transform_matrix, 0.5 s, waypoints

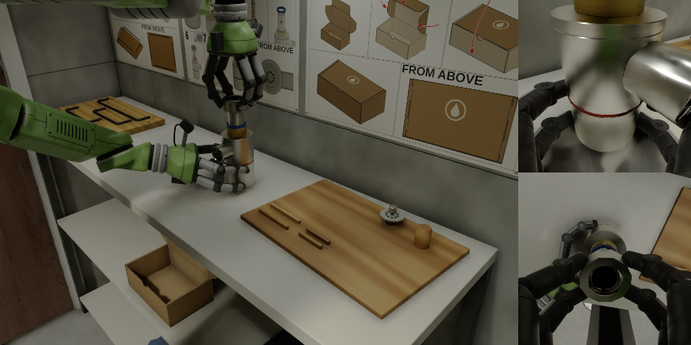R 585 -43 184, 0 0 -100, -9 -100 0, 31, tips 18 -23 146, 18 24 146, -18 24 146, -18 -23 146. L 585 -41 32, 61 -75 -27, -78 -63 0, 56, tips 18 37 146, 18 -35 146, -18 -36 146, -18 38 146. Base. Camera -93 -475 426, 78 44 -45, 48 -88 -3
right matrix: 0.996 -0.091 -0.005 0.585 -0.091 -0.996 0.004 -0.043 -0.005 -0.003 -1.000 0.184; gripper: 0.031; thumb: 0.018 -0.023 0.146; index: 0.018 0.024 0.146; middle: -0.018 0.024 0.146; ring: -0.018 -0.023 0.146
left matrix: 0.166 -0.777 0.608 0.585 -0.211 -0.630 -0.747 -0.041 0.963 -0.004 -0.268 0.032; gripper: 0.056; thumb: 0.018 0.037 0.146; index: 0.018 -0.035 0.146; middle: -0.018 -0.036 0.146; ring: -0.018 0.038 0.146
base: 0.000 0.000 0.000

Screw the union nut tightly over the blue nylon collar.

right matrix: 0.996 -0.090 0.001 0.584 -0.090 -0.996 -0.007 -0.043 0.001 0.006 -1.000 0.209; gripper: 0.016; thumb: 0.018 -0.008 0.141; index: 0.018 -0.001 0.137; middle: -0.018 0.001 0.138; ring: -0.018 -0.001 0.138
left matrix: 0.163 -0.776 0.609 0.585 -0.207 -0.630 -0.748 -0.041 0.965 -0.004 -0.264 0.032; gripper: 0.041; thumb: 0.018 0.005 0.137; index: 0.019 0.012 0.124; middle: -0.017 0.011 0.125; ring: -0.017 -0.009 0.129
